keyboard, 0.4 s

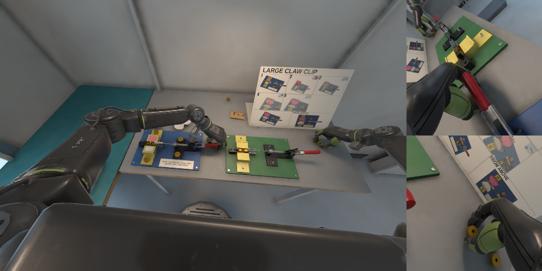R 592 595 350, 0 100 0, -38 0 93, 25, tips 16 27 125, 24 66 125, 7 67 125, -10 40 66, -22 39 60. L 61 595 334, -1 100 0, -97 -1 24, 26, tips 15 -26 124, 24 -66 126, 7 -67 125, -10 -40 66, -21 -39 59. Base. Head 5 56. Camera 611, 0 83 56, 100 0 0

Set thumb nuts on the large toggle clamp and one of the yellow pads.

R> x19 thumb -1 0 -1 index 0 -7 0 middle -1 0 0 L> x20 thumb 0 -3 0 index 0 6 0 middle 0 5 0
